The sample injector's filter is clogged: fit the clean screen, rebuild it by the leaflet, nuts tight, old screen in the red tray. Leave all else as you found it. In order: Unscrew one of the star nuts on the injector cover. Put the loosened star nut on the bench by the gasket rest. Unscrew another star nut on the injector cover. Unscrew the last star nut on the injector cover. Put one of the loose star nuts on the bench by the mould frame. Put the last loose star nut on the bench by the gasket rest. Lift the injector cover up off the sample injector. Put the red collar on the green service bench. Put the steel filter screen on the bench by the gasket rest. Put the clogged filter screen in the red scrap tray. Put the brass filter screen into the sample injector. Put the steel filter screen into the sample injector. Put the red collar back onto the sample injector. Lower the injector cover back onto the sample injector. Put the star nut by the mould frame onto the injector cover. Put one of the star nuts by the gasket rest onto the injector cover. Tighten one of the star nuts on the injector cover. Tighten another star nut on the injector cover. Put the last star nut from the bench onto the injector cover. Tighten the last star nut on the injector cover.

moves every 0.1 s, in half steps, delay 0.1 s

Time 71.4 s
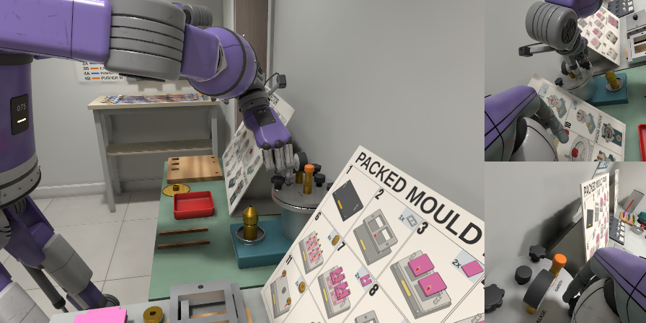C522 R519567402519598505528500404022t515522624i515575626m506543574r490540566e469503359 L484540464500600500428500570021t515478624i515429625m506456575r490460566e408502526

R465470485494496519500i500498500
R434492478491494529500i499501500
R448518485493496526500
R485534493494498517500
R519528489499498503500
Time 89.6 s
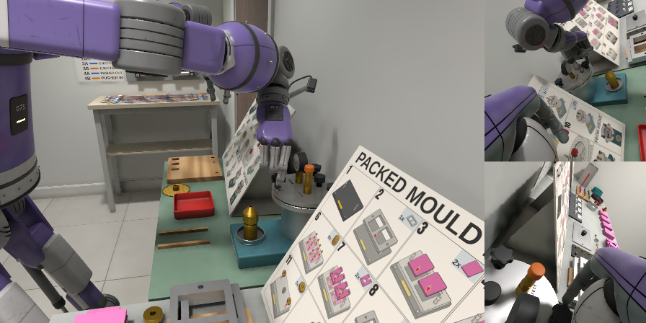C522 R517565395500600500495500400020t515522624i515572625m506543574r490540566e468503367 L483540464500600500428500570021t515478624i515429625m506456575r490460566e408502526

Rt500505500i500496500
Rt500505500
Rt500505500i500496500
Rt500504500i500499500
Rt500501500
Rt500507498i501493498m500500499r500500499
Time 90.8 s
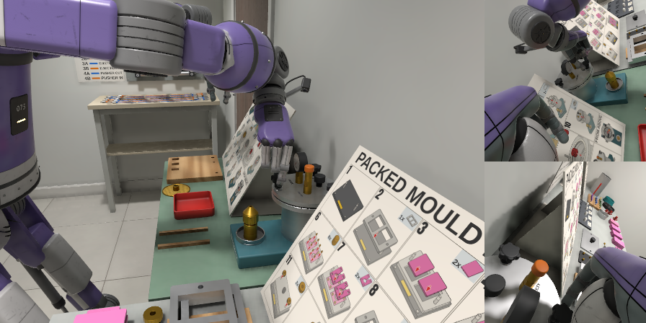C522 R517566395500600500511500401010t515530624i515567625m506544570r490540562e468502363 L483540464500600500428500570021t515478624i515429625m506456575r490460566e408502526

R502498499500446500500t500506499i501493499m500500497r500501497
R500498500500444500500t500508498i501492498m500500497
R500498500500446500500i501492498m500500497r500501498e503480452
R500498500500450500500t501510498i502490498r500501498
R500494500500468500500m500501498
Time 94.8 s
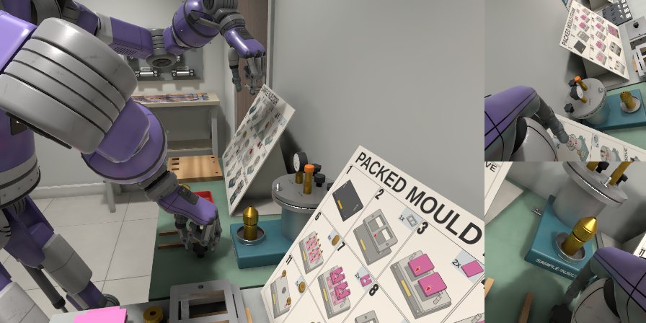C522 R478601386500600500600500492017t515525625i515570625m506545563r490543556e460513324 L503531445504600504436499577021t515478624i515429625m506456575r490460566e438512509

R500472500m500498507r500498508 L582490421503510497500
R504442499500498500500m500500506r500499506 L580502423505510496500
R513416500499496498500m500501505r500499504e506440483 L577518425504510494500
R524402502497492499500m500500502e506426483 L575534427504510494500
R539402502498490501500m500500502e501422480 L568554436502508495500
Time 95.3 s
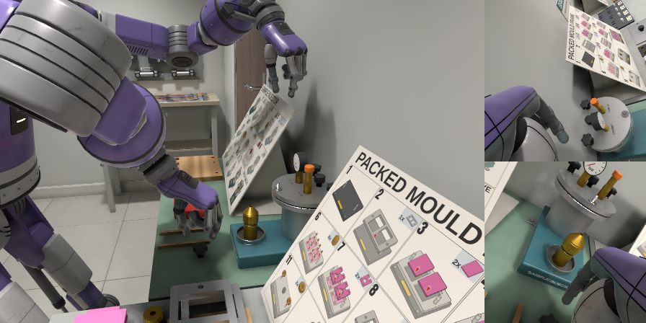C522 R479590386500600500600500493021t515522625i515572625m506543572r490540564e461506321 L523530425506600507444497583021t515478624i515429625m506456575r490460566e457510487

R554404501498488501500r500500501e497424480 L560574444502508495500
R566414501497488499500e494430485 L546592457502506495500
R575422502497486499500e495440491 L532602471502506495500
R585428505497486499500e495446498 L520606484
R591440503498484501500e496458501 L511606494501502497500
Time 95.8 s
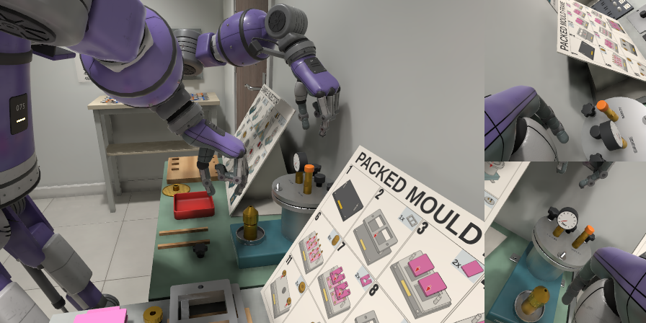C522 R493566386501600498600499504021t515522625i515572625m506543574r490540566e460488317 L537548411509599510450496586021t515478624i515429625m506456575r490460566e463514469

R599444504497484499500e501466508 L506582500
R599458502497484499500e506476517 L500558500
R603464502497484497500e509484524 L501526502
R608472503497482497500e512492532 L501506502
R606494503497480499500e519512540
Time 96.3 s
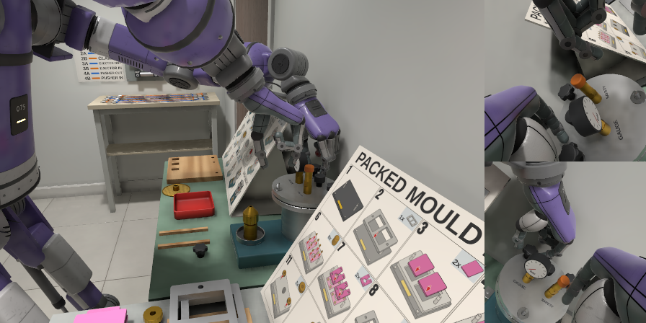C522 R519553387502600495598499518021t515522625i515572625m506543574r490540566e461479321 L538567410510599510450496587021t515478624i515429625m506456575r490460566e461521466

R603516502497480499500e524530549
R582546502497482497500e520544544
R556566501499486496500e516550537
R525572499499492498500
R508552499
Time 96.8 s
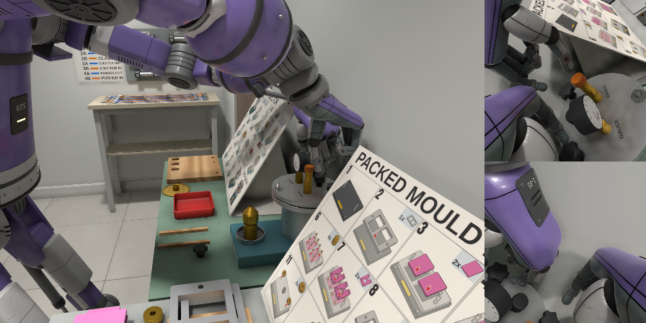C522 R541559387503600493594499534021t515522625i515572625m506543574r490540566e466487332 L538567411511599510450496587021t515478624i515429625m506456575r490460566e461521466

R500530500
hold
hold
hold
hold
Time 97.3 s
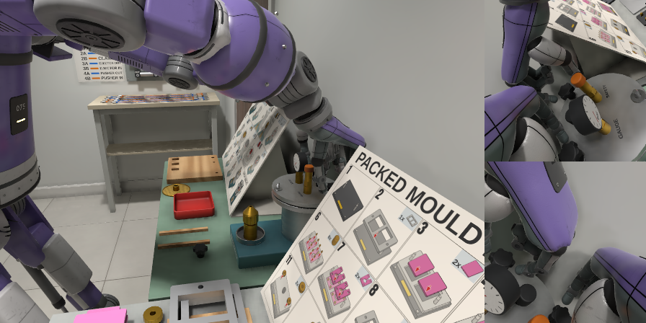C522 R543566387504600493594498535021t515522625i515572625m506543574r490540566e467491333 L538567411511599510450496587021t515478624i515429625m506456575r490460566e461521466

R497502499499488498500t500504500i500497500 Lt500498500i500502500
R497504497499476498500t500506500i500495500 Lt500495500i500504500
R497502497500472500500i500495500
R499500498500474500500t500505500i500495500 Lt500496500i500504500
R500500500500484500500t500505500i500499500 Lt500497500i500504500
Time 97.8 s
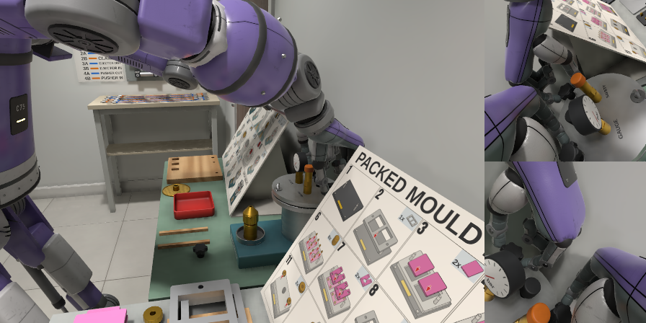C522 R542567387506600494587498549013t516527625i515568626m507543574r490540566e466492331 L538567411511599510450496587015t515474624i515432625m506456574r490460566e461521466

R500500500500492500500t499501500i500498500 L500500500500498500500t500502500i500504500
R500500500500484500500t501518494i503481494m500500499r500500499 L499500498500486500500t500499500i500501500
R500500500500470500500t503535484i506464484m500500497r500500497 L499502498500472500500t502482495i503517494m500500498r500500498
R500502500500462500500t505546474i509455473 L500502500498466501500t504464485i506534484m500500497r500500497
R500504500500460500500t505544475m500500497r500500497 L500502500498466501500t507454476i508543474m500500497r500500497
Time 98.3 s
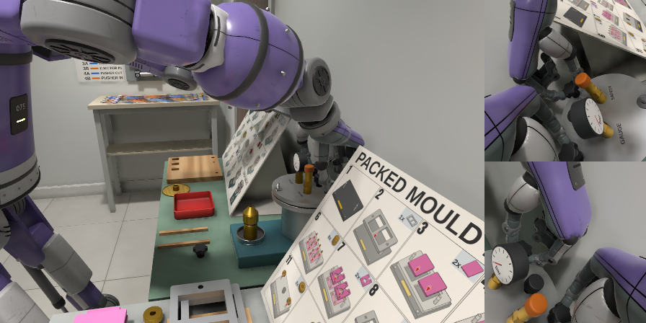C522 R542566386507600495576498565008t516531624i516565625m507543572r490540564e466495329 L538567410509599511440496580011t514472624i516435625m506456573r490460565e460522467

R500504500498460501500t505544475i509456474m500500497r500500497 L502500499500466500500i508541475m500500497r500500497e499500503
R500504500499460503500m500500497 L502500499502464499500t508462482i507537481m500500497r500500497
R501504502501460502500i510455473m500500497r500500497 L502500499500464500500t508469487i505530486m500500497r500500497
R499504503500464500500 L502500499500464500500t506477492i504523491m500500497r500500497
R499504503500478500500t503542476m500500497r500501497 L502500499500464500500t505480493i503520493m500500497r500499497
